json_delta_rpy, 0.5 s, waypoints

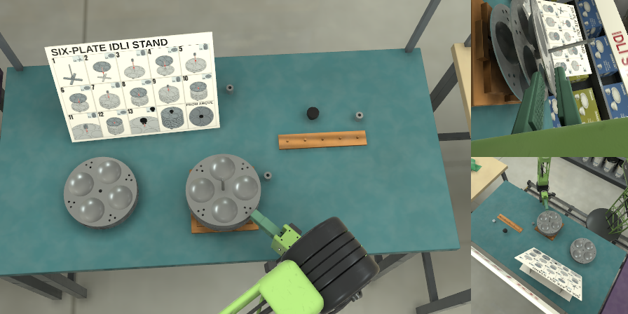R 778 217 102, -18 98 0, 0 0 100, 16. Base. Camera 502 -48 1497, 23 27 -93, 79 -62 1

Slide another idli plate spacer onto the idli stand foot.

{"arm": {"position": {"x": -28.8, "y": -76.2, "z": 59.4}, "rotation": {"roll": 0.2, "pitch": 0.0, "yaw": 0.0}}, "base": {"forward": 0.1, "left": -0.1, "turn_left": 0.0}}
